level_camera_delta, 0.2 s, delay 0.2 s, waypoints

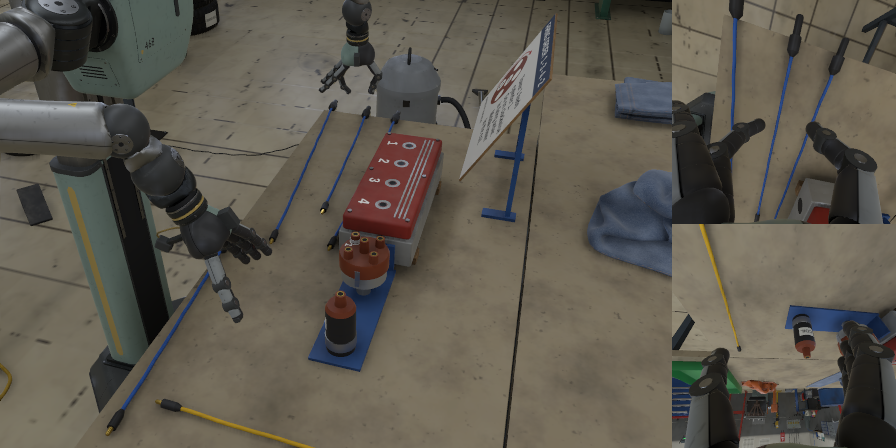R -156 678 779, 47 88 -4, 9 0 100, 126, tips 0 -75 145, 23 74 147, 0 74 147, -23 74 147. L 58 735 1664, 4 99 14, 99 -2 -10, 47, tips 0 35 145, 23 -102 130, 0 -30 147, -23 -102 130. Base. Camera 1682, -1 59 81, 100 1 0

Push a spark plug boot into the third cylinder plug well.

R500501499500500500500 L517551592550511493499t500497500i500500500m500499500r500500500 B500500500
